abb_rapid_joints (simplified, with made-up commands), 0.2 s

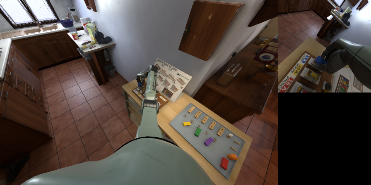R joints -10 49 54 27 -78 -47, 792 234 927, 0 0 -100, 54 84 0, 22, tips 20 35 148, 31 76 150, 8 76 149, -14 52 67. Torso joints 637. Base. Camera 104 24 1614, 62 21 -76, 32 -95 0
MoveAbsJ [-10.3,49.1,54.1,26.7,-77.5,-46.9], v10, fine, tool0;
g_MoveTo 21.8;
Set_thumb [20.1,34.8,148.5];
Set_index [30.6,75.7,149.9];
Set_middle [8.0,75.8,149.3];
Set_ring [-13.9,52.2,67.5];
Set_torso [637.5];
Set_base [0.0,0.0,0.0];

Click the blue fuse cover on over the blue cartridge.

MoveAbsJ [-10.4,49.6,52.2,27.1,-76.6,-48.1], v40, fine, tool0;
g_MoveTo 6.8;
Set_thumb [22.3,52.3,143.4];
Set_index [29.2,65.4,146.9];
Set_middle [7.6,68.0,146.0];
Set_ring [-13.8,51.5,67.5];
